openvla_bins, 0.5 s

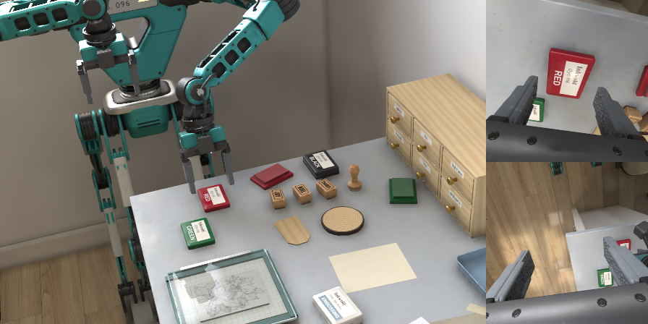R -287 -154 1612, 10 83 54, 96 -22 17, 94. L -70 47 1621, 18 95 24, 96 -22 17, 76. Camera 957, -10 -83 -54

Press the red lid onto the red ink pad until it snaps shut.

128 128 128 128 128 128 255 129 135 131 128 128 128 206
